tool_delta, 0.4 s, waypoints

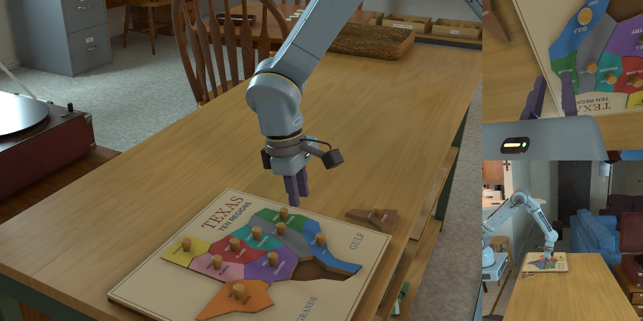R 92 464 739, 19 97 -12, -52 0 -86, 27. Base. Camera 530, 0 47 88, 100 0 0

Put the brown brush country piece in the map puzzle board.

R550453512483508563500 B500500500
